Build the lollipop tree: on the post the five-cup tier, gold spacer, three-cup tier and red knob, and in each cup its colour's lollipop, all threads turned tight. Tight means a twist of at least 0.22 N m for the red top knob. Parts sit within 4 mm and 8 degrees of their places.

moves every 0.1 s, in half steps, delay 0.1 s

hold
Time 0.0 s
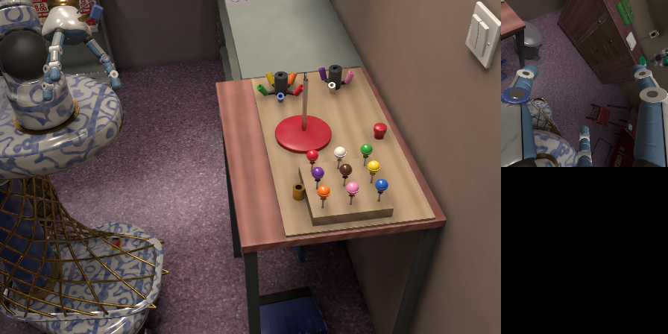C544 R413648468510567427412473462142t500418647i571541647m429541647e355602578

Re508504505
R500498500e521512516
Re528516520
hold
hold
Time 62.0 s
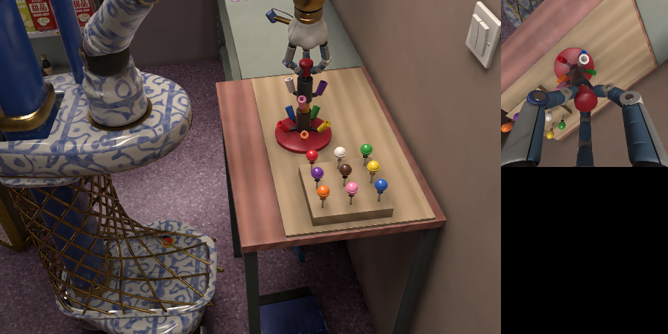C544 R531676519502598519588489547022t500481645i518512646m486510645e456598476

R500498502
R498500500
R498504498t500508496i482489490m512497495
R498506498t500506498i485491492m509499497
R500508500
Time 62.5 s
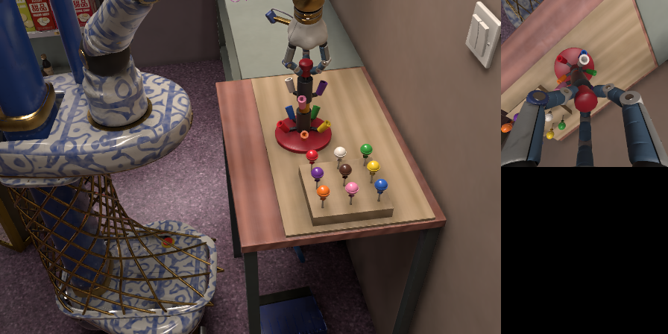C544 R530677519502598519588489547023t500481645i518512646m486510645e456598476

R500508500i485490492
R500508500m510498496
R500506500
R500506498t500507497i484489491m511497495
R500506498498500502500t500509496i482488490m512496494
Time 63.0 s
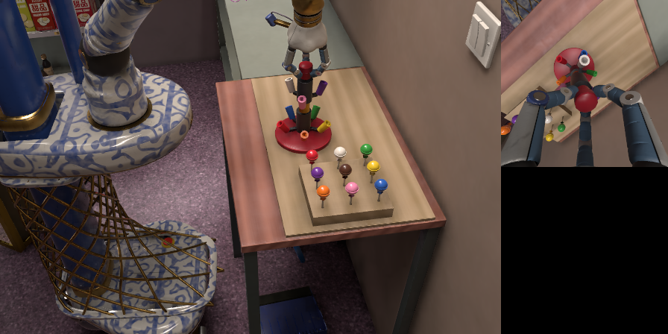C544 R530678520502598519588489547023t500481645i518512646m486510646e456598476

R500500500500500500500t500510495i480487488m513495493
Ri479487488m514494493
R500500498500500500500
hold
hold
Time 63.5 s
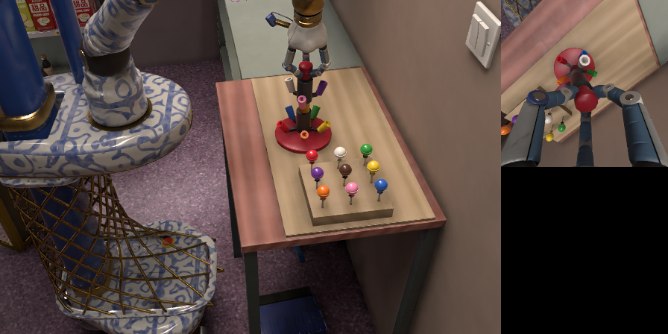C544 R530679520502598519588489547022t500482645i518512646m487510645e456598476

hold
Rt500509496i480488489m513494494
Rt500504498i490494495m506497497
Rt500499500i500500501m501500500
Ri501500500m499501500
Rt500499500i501501500m499501500
Rt500498500i501501499m498501500
Rt500497500i502501499m497502500
Rt500497500i502501499m497502500
Ri502501500
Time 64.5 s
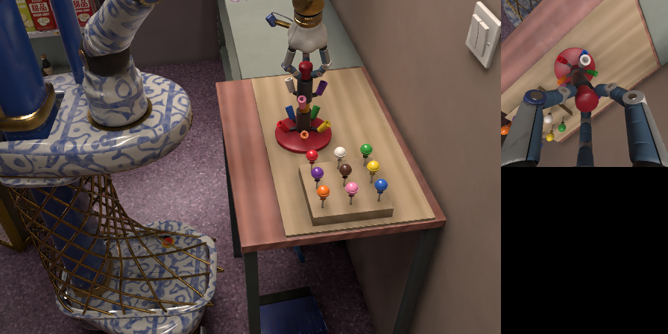C544 R530679519502598519588489547030t500478645i522515646m484512645e456598476

Rt500498500m497501500
Rt500497501i501499501m495501501
R500498500496500500500t500497501m495501501
R500496502492500503500t500497501m496500501
R500494502484500503500
R502494502478500504500t500499501m499499500
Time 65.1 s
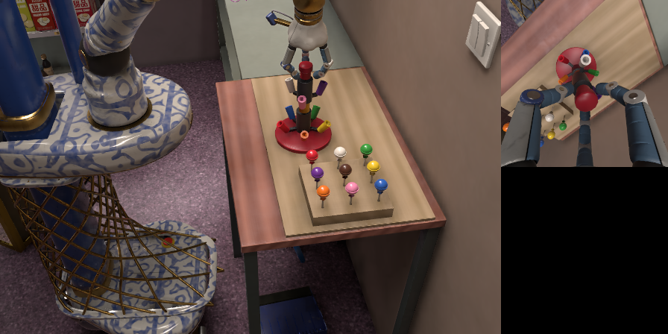C544 R530678519501599515588492547038t500473646i524514646m477514646e457598478

R500494502478500504500t500504500i496497500m504497500
R502496502482500504500t500504500
R502496502490500501500t500505500i496497500m504498500
R500498500496500500500t500504500i501500500m504498500
Rt500499500i500501500m504498500
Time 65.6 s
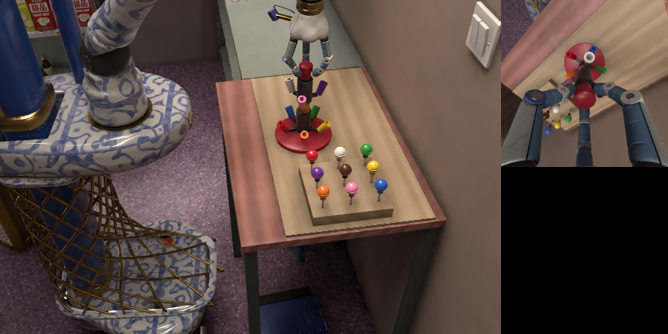C544 R531677519499600500588501548031t500476647i522512647m481511646e460596485

Rm504498500
Rt500505498i493496497m504497498
Rt500512496i486492494m511493494
Ri486492494
R500500500500526500500t500512495i484491493m514492492
R500498500498568500500i485491493
R500498502498596500500m513493493e494482529
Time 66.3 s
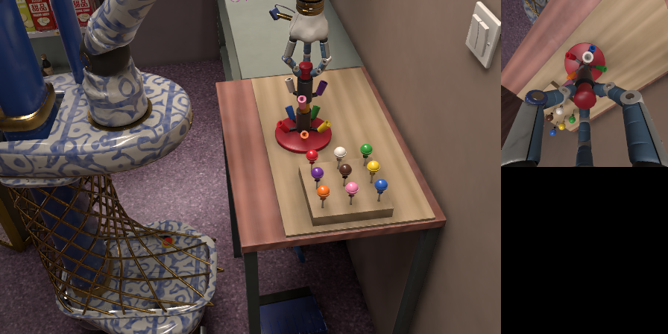C544 R531677519498600500594502534027t500478646i521512646m484509646e460595486

R500498502500602500500t500513495i484491492m514492492
R500498502500604500500t500515494i482491491m516492491
R502498502498604500500t500516493i480490490m518491490
R502498502498604500500t500517493i480489490m519490489e494488527
R502496502500604498500i481489490
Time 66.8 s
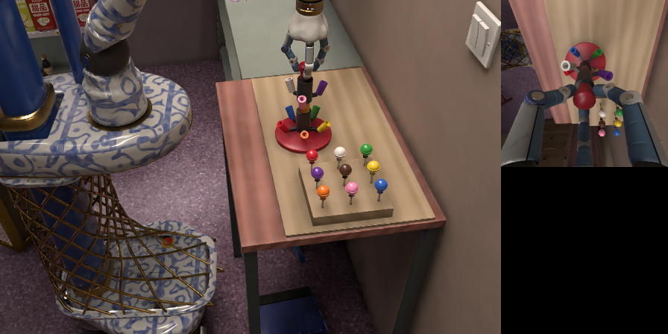C544 R530677519498600500582502443026t500478646i519512646m483509646e458590495

R504496500500602498500m520491489
R504496502498604500500
R504498502498604500500e500494522
R504498500498602500500
R504498498498604500500
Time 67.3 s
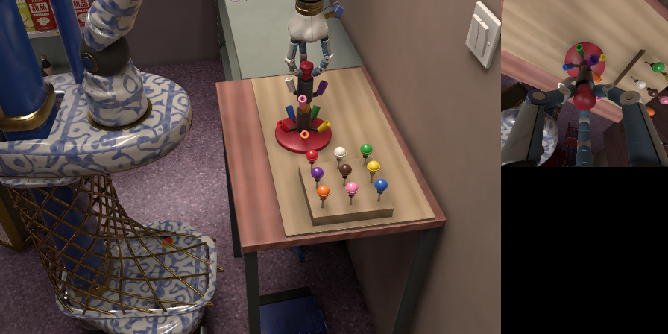C544 R530678519498600500502500400026t500479646i519512646m483509646e457588501

R506498499498604498500
R504496498498604498500
R504498498500602500500t500515493i483488490m520491489e499496514
R504498498500582500500t500507497i491494496m510495496
R504496496498546500500t500499500i499500500m500499500
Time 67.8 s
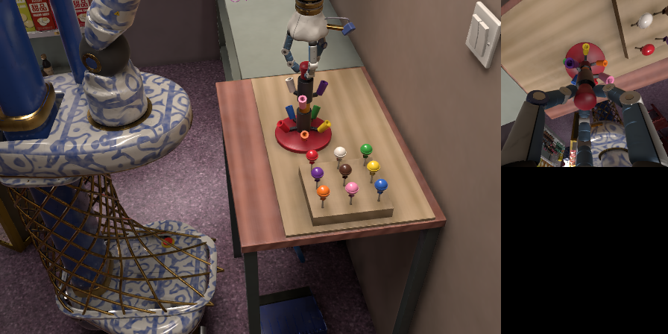C544 R530678520498600501420499440026t500479646i519513646m483510646e456586507

R502498496498518500500i501500500m499500500
Rt500498500m500500499
Rt500498500i502500500m501500499
Rt500497500i503501500m500501499
Rt500495500i505502500m497503499
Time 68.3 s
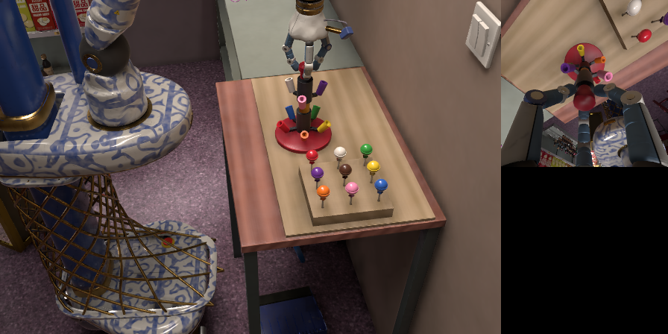C544 R530677519498600500413499451034t500475647i521514646m477512647e456586508

Ri504501500m497504499
R500498500500496500500m497504499
R500498500500490500500m499501500
R500500500500460500500
R500500500500422500500
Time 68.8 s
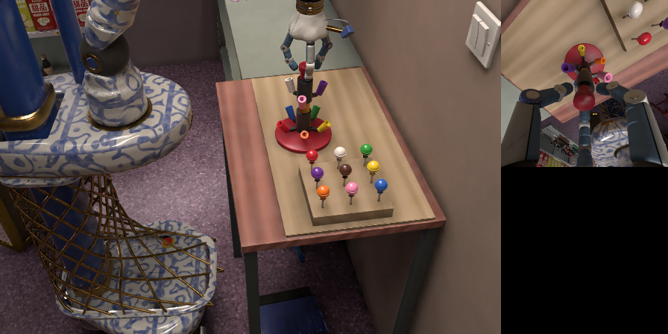C544 R531677519498600500417499445042t500471646i524515646m474515646e456586508

R500500500502402500500e502506478
R500500500502396500500
R500500498502394500500
R500500500500394500500e502506476
R500500500500396500500
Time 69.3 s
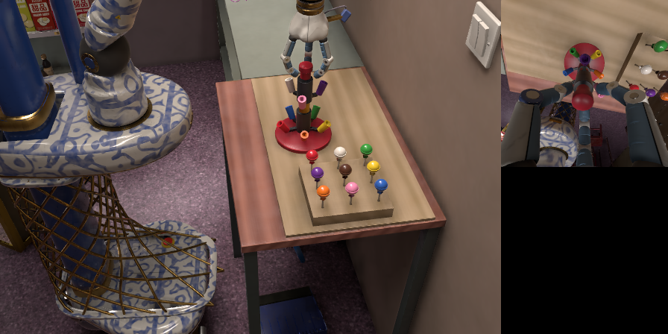C544 R531677519498600500493500400042t500471646i525515646m475515646e457587503

R500500500502396500500
R498500500502396500500
R498500500502396500500e503512470
R500500500502396500500
R502500498502396500500
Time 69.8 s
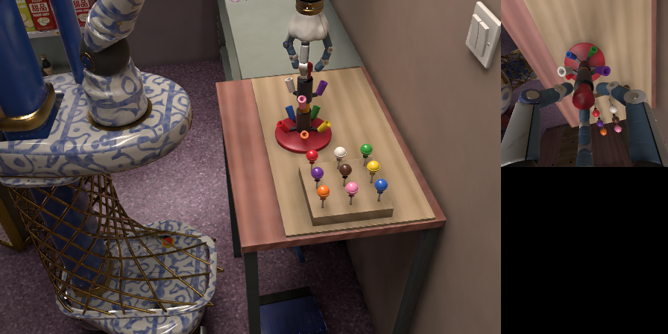C544 R530677519498600500579501438042t500471646i525515646m475515646e458589496

R500500500500394500500e507516467
R498500500500394500500
R500500500502396500500
R500500500502394500500e509524467
R500500500500396500500
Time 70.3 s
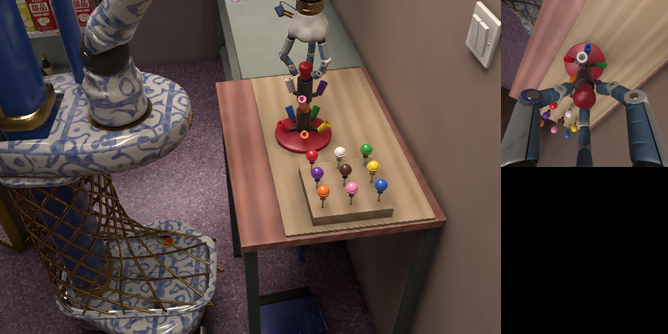C544 R531677519498600500595501532042t500471646i525515646m475515646e459594488

R500500500500396500500
R500500502502396500500e513528465
R500502500502396500500
R500502498500394500500
R498500500500396500500e514532471
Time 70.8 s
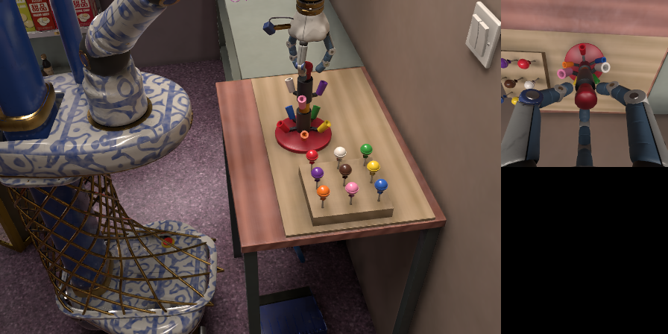C544 R531677519499600500527500596042t500471646i525515646m475515646e462601479

R498500500500396500500
R500500500502396500500
R500500500502396500500e514536477
R500500500502394500500
R500500500500396500500
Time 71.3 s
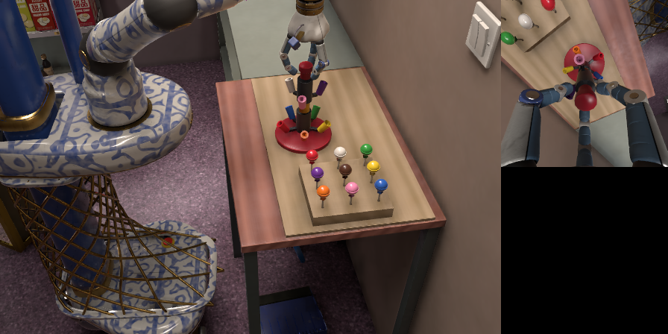C544 R531677519499600500435499576042t500471646i525515646m475515646e466609472

R500500500500396500500e514534481
R498500500502396500500
R500502500502396500500t500501500i499499500m501499500
R500500500500408500500t500505500i496497500m504498500e513532489
R500500502500426500500m504498500
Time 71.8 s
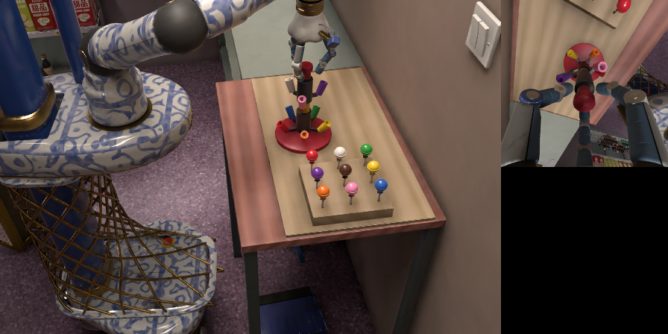C544 R531677519499600500400499490040t500472646i524514646m475514646e469618467

R500500500502452500500t500505500i496497500m504498500
R500500500500476500500t500505500i496497500m504498500
Rt500505500i496498500m500499500
R500500500500498500500t500499500i496498500
Rt500502499i497498499m504498499
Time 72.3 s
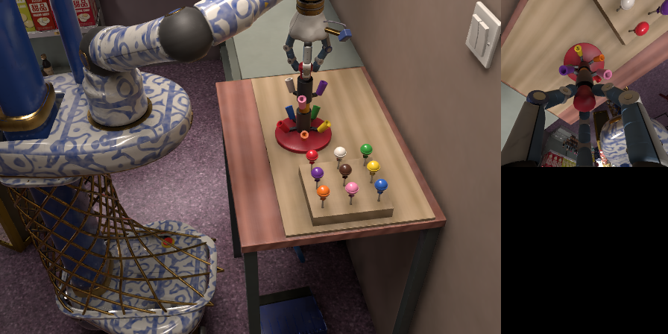C544 R531677520499600500408499460030t500479647i519511647m478512647e471622466

R498500500t500509496i490494495m513493495
R498500500500504500500t500513494i486492492m517491492
R500498500500536500500t500512495
R500496500498578500500m514492493e491476509
R500496500498604500500t500512495i486493493m514491493
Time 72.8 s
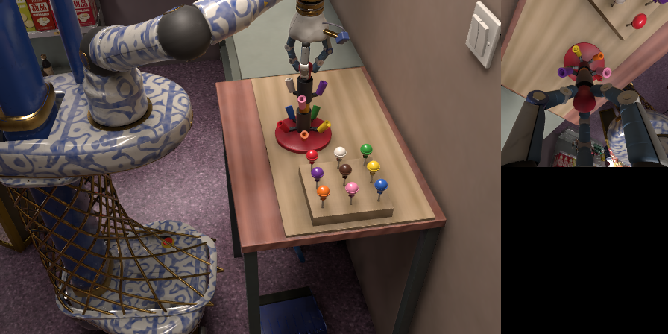C544 R531678519499600500403499477025t500480646i517509646m481512646e470621466

R500496500498610500500t500513495i484492492m516489492
R500496500498610500500t500514494i482490490m518488490e485466515
R500496500498608500500t500514493i481489489m519487489
R500496500498608500500
R500494500498608500500m518487490e486464521
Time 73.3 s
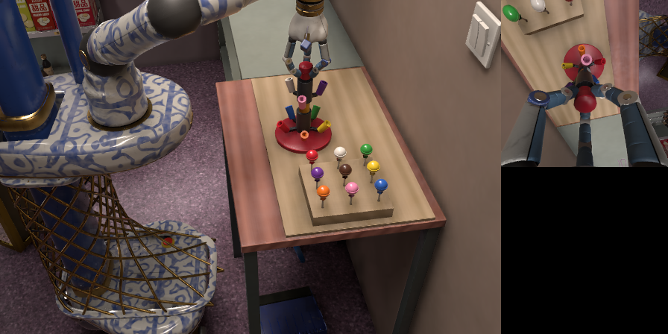C544 R531678519498600499429499571024t500482645i517510646m482512646e467612470

R502494500500608500500
R502494500500610500500
R502494500498610500500i479490489m516486491e486466529
R502494500498608500500
R504492500498608498500e489470531
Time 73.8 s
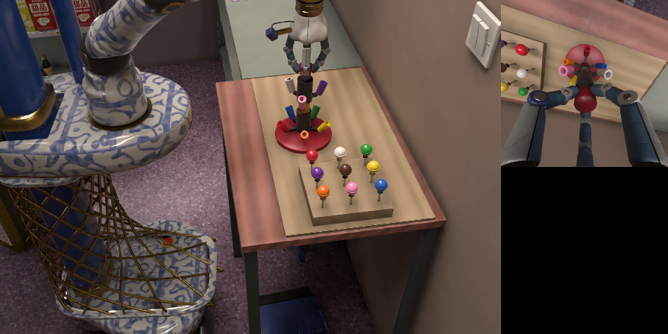C544 R530678519498600500522501597023t500481645i518509646m483512646e463603477

R504494500498608498500e489472531
R502494500500608500500
R502494498500608500500i480492489m515487490
R504494498498608500500e491478533
R502494498498610500500
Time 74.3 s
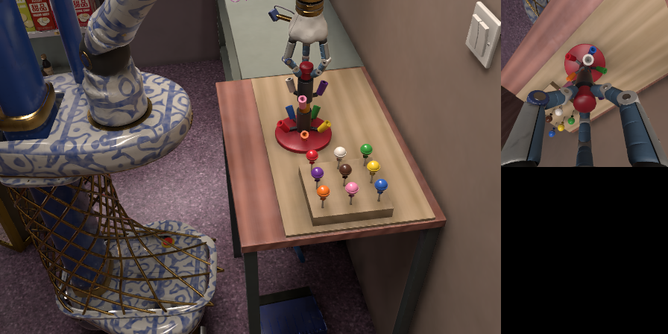C544 R530678520498600500594502533023t500481646i517509646m482511646e460595486

R502494498498608500500
R502494498498608500500
R502494498498608498500e492484527
R502492496498610498500
R502492496498610500500
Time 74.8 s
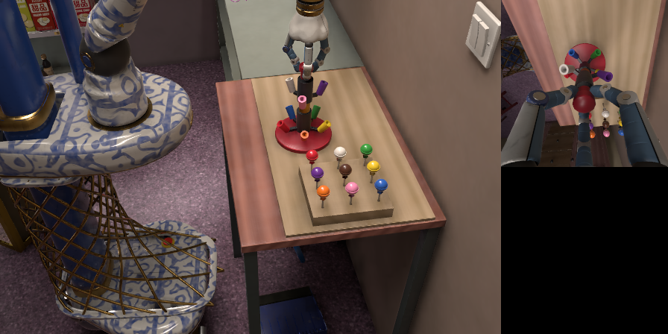C544 R530678520498600500578502437023t500480646i516509646m482510646e458591495

R500492498498608500500
R500492496498608498500
R500492496498610498500e494492521
R500492498498610500500
R498492498498608500500i483491490m518489490
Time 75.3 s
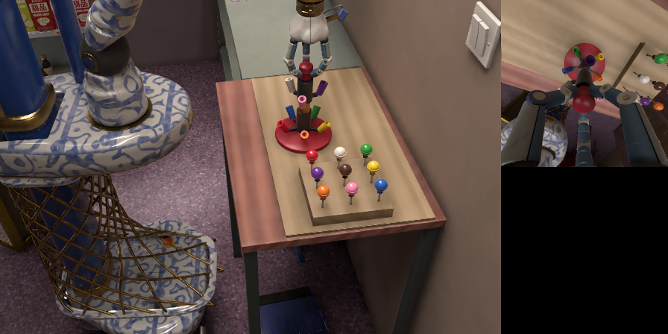C544 R531678520498600500488500401023t500480646i515509645m481509646e457588502

R498492498498608500500
R498492498498606500500t500513495i486492492m516491492
R500492498500576500500t500505498i493497497m506496497
R500492498500540500500t500499500i500501500m500499500
Ri500501500m499499500
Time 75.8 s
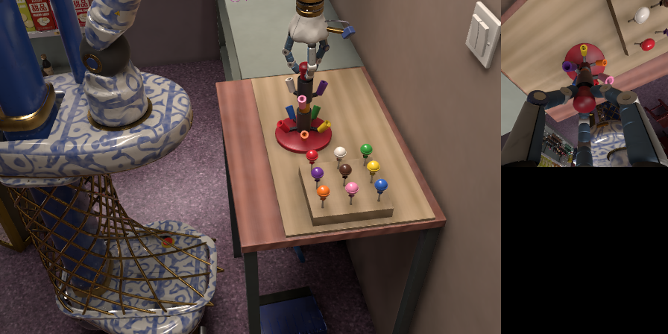C544 R531678519499600501417499444025t500480646i516510646m480511647e456586507

Rt500499499i501500499m499500499
Rt500498499i501501499m499500499
R498496500500500500500t500496500i504502499m498501499
Rt500494500i507504500m497503499
Rt500495501
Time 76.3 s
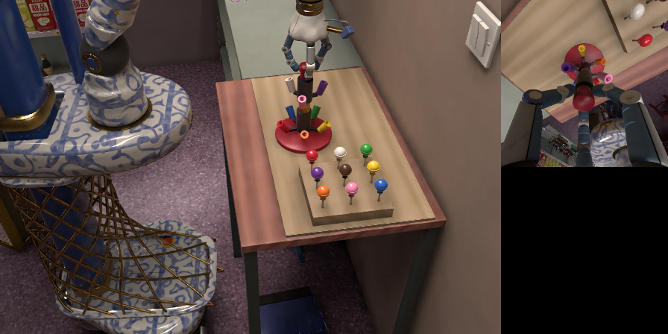C544 R531677519499600500415499447036t500474646i521512646m476512646e456586508

R500500500500496500500i504502501m499502500
R500500500500480500500
R500500500500442500500e503504484
R500500500500410500500
R500500500500398500500
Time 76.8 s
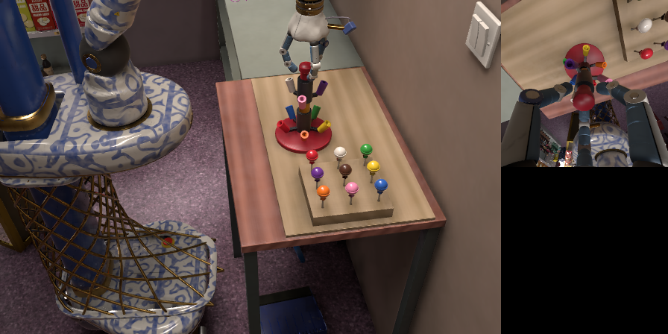C544 R531677519499600500435499424042t500471647i525515647m474514646e456586507

R498500500500396500500
R500500500502396500500e504508474
R500500500502396500500
R500500498500396500500
R500500500500394500500e506510473
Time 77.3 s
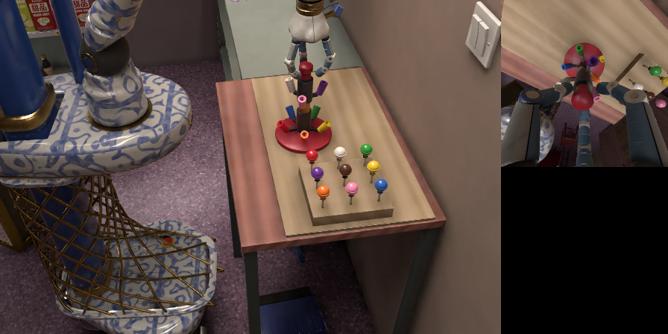C544 R531678519499600500526500403042t500471647i525515647m474514646e457588501

R500500500502396500500
R500500498502396500500
R498500500500396500500e505516469
R500500500500396500500
R500500500502396502500
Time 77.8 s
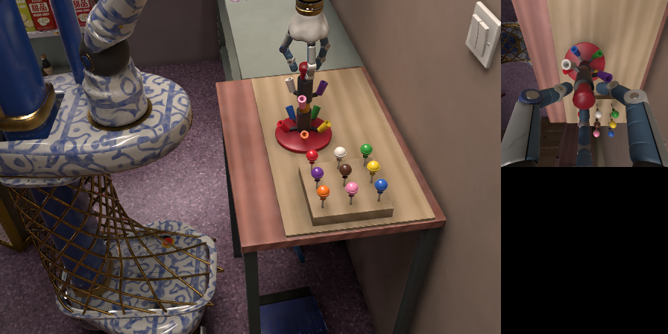C544 R531678519499600500594501467042t500471647i525515647m474514646e458591493

R500498502502394502500
R500500500500394500500e509520465
R500500500500394500500
R498500500502396500500
R500500500502396500500e509528465
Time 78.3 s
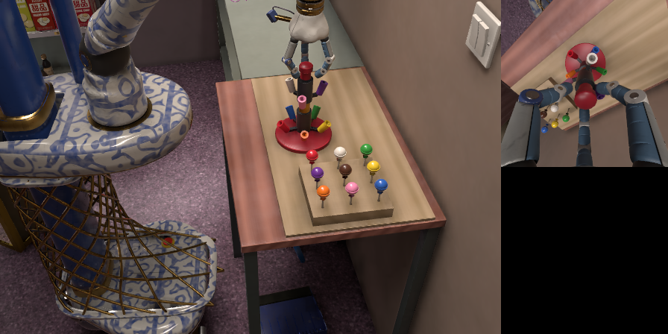C544 R531677519498600499580502560042t500471647i525515647m474514646e461596485

R500500500502396500500
R500500500502394500500
R500500500500396500500e512530471
R498500500500398500500
R500502500502396500500
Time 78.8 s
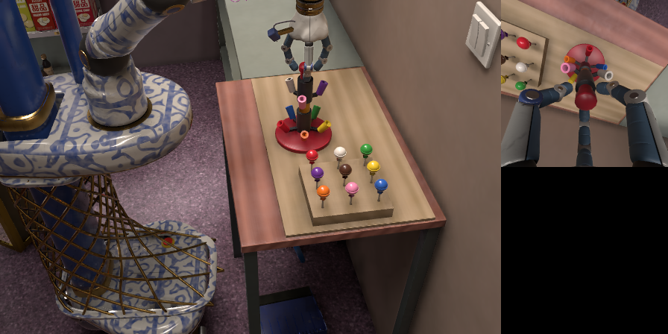C544 R531677519499600500494500600042t500471647i525515647m474514646e463604477

R500500500502396500500e514536475
R500500500500394500500
R500500500500396500500
R498500500502396500500e514536479
R500500500502396500500
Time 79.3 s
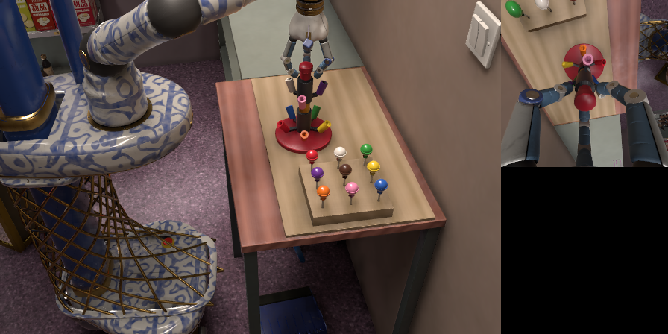C544 R531677520499600500409499542042t500471647i525515647m474514646e468614469

R500502500502396500500
R500502502502400500500t500504500i497498500m503499500e513534487
R500500500500414500500t500505500i496497500m504498500
R500500498500436500500t500505500i496497500
R500500500500462500500t500505500i496498500m504498500
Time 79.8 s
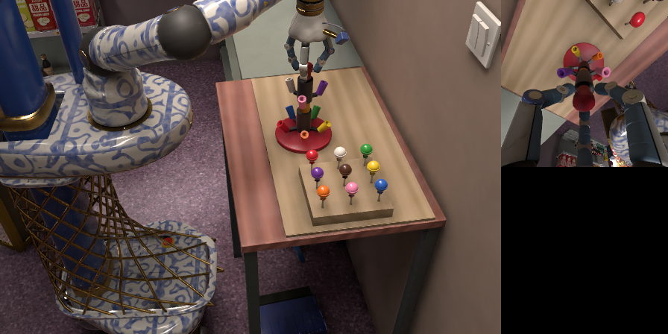C544 R531677519499600500406499467035t500475647i522513647m477513646e470621466

R500500500500482500500t500505500i495498500m504498500
Rt500500499i495498500m501499500
Rt500499500i496497500m499500500
Rt500503499i498498499m503498499
Rt500511496i491495495m512494495
R498498500500514500500t500514495i485492492m517491493
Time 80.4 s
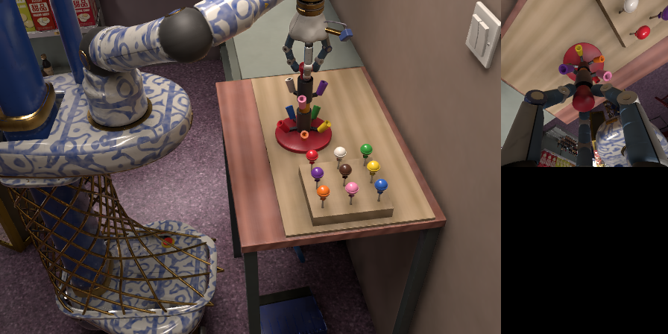C544 R531677519499600499411498455030t500477647i518510647m478512647e471622466

R498498500500554500500e494488503
R500498500500590498500m514491493
R500496500498606498500t500513495i484492492m515490493e487468511
R500496500498610500500t500513494i482491490m517488491
R500496500498608500500t500515493i481489488m519487489
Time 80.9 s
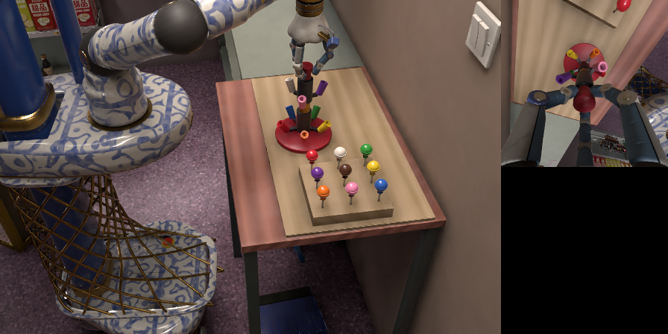C544 R531678519499600500401499511025t500480646i517509646m481512646e469618467

R500496500498610500500i480489488e486464519
R500494500500608500500
R502494500500608500500
R502494500498610500500e488466525
R502494500498608500500
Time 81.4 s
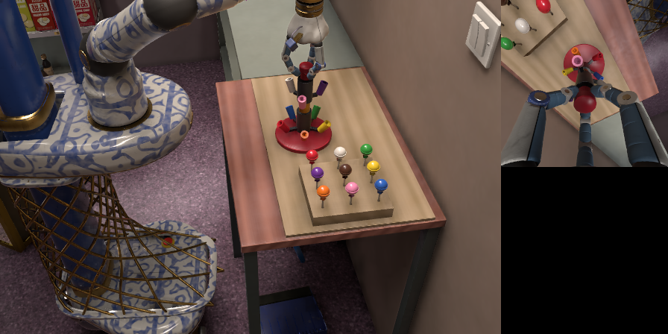C544 R530678519499600500456500590023t500481646i516510646m482512646e465608473

R502494500500608500500
R502494500500610500500e487468531
R504494500498610500500
R504492498498610500500e491472533
R504494498498610500500i480491488m516487490e489472531
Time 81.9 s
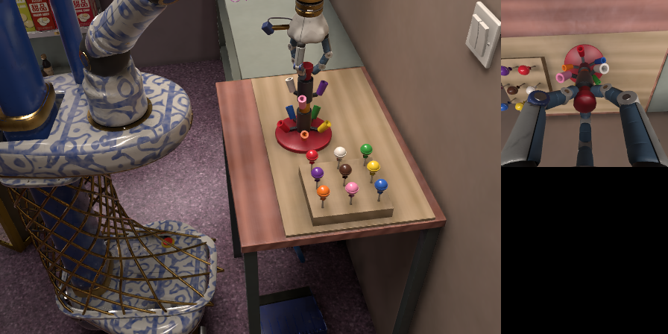C544 R530678520498600500552501585023t500481646i517509646m483512646e462600481

R502494498500608498500
R502494498498608498500
R502494498498608500500e491480531
R502492498500610500500
R502492496500608500500
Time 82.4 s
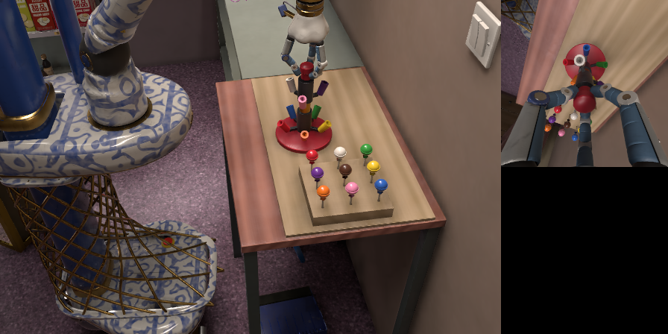C544 R530678520498600500600502500023t500481646i516509646m483512646e460593490

R500494496498610500500e492484529
R500494496498608500500
R498492496498610500500
R498492498498608500500
R496494498498610500500t501515493i480492490m516486490e492488525
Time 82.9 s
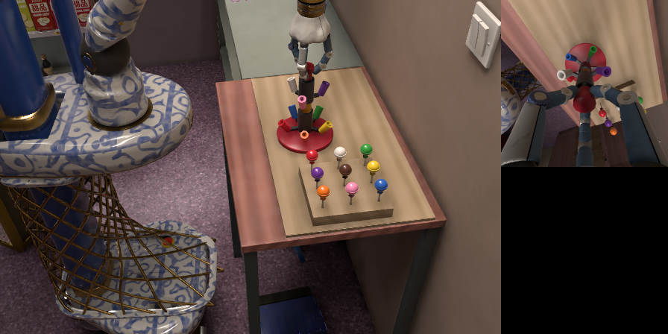C544 R531679520498600501553502415023t500481646i516509645m483512646e458589498

R496494498498610500500
R496492500498608500500
R496492502498608500500
R496492504498608500500e496494520
R498492504498598500500t501509496i488493494m512490494
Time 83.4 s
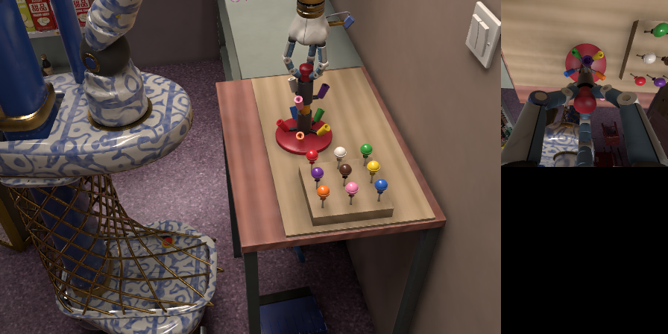C544 R531679519499600501456500410023t500482646i515511646m482512646e457587504

R500492504500560500500t500502499i497498499m503498499
R500494504500528500500t500499500i501500500m501500500
Rt500498500i501500500m500500499
Rt500498500i501499499m499498499
R502496504t500497500i501499499m499498499
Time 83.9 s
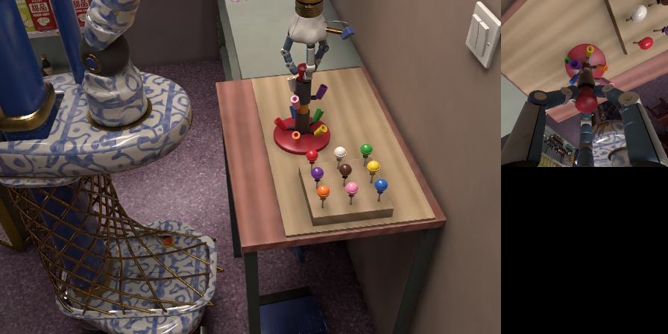C544 R530678519499600500418499443029t500481646i518513647m480516648e456586507

Rt500493500i505501499m495499499
Rt500493501i506501499m495499499
Rt500494501i506501499m495499499
R500500500500494500500i503501500m498500500
R498500500500466500500i501500500m501500500
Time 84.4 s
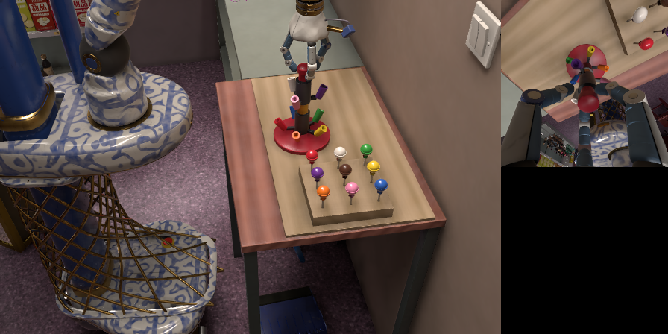C544 R531678519499600500418499442041t500473647i524514646m474515646e456586507

R498500500500426500500
R500500498500402500500
R500500498500396500500e504508474
R500500500500396500500
R500500498502394500500
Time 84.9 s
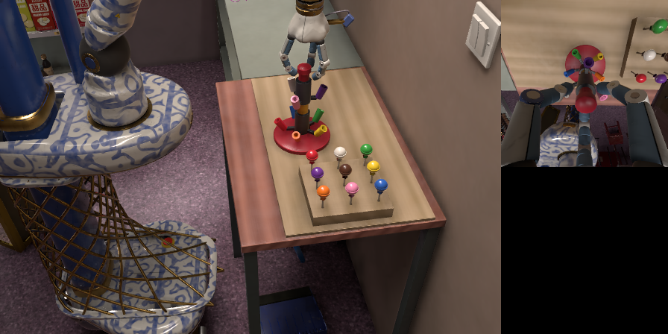C544 R531678519499600500471499404043t500471647i526515646m474515647e457587503

R500500500502394502500m502499500
R500500500500396500500e506510473
R500500500502398500500m501500500
R500500500502394500500
R500498500502394500500
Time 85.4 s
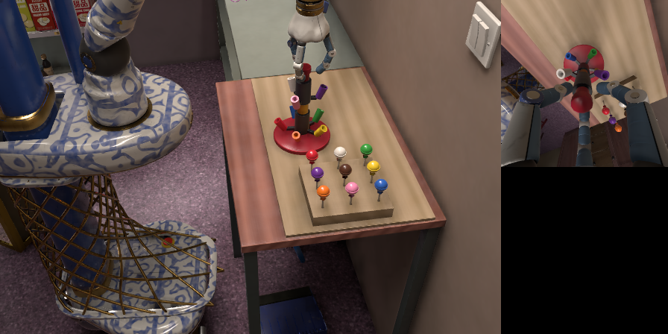C544 R531678519498600500563501422042t500471647i526515646m475514647e458589497

R500500500500394500500e505516467
R500500500500396500500
R500500500502396500500
R500500500502396500500e507520467
R498500498500396500500
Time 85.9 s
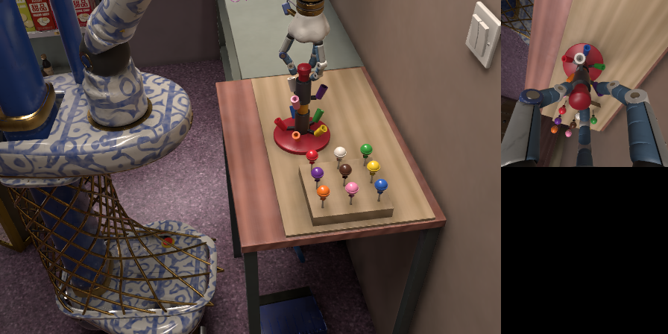C544 R531678519498600500600502509042t500471647i526515646m475515647e459593489

R500500498500396500500t500501499e511526465
R500500500500394500500
R500500500502396500500
R500500500502394500500
R500500500500396500500e515534469
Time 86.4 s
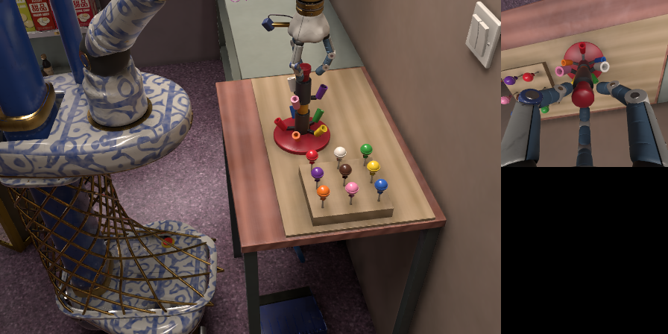C544 R531678519499600500548501588042t500471646i526515646m475515647e462600480

R500502500500396500500
R500502502502396500500
R498500502502394500500
R498500500500396500500e514536477
R500500500500394500500
